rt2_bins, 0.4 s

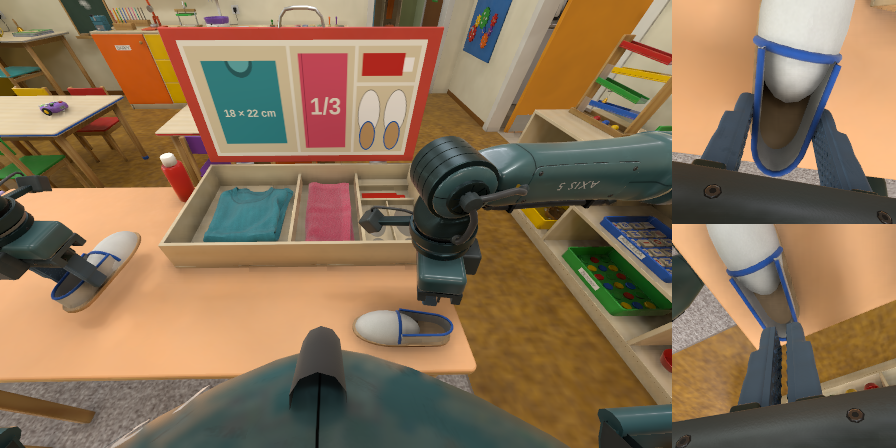R 289 -156 111, -4 -16 -99, 96 -27 0, 6. L 352 408 101, 7 -2 -100, -9 -100 1, 43. Base. Head -3 45. Camera 110 -4 449, 71 -4 -71, -5 -100 0

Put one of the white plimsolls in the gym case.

0 125 129 121 134 128 136 169 128 128 128 128 128 128 167 128 128 128 128 128
